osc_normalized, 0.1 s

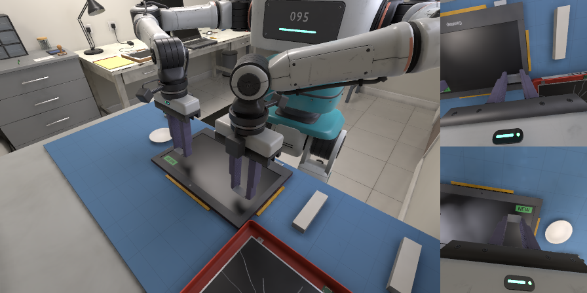R 464 -163 56, 2 0 -100, -12 -99 0, 34. L 491 57 56, 1 0 -100, 12 99 0, 34. Base. Camera 793 226 443, -63 -48 -61, -59 80 -2

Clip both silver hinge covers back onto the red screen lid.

[-0.149, -0.006, 0.001, 0.000, 0.000, 0.000, 1.00, -0.145, 0.013, 0.003, 0.000, 0.000, 0.000, 1.00, 0.000, 0.000, 0.000]
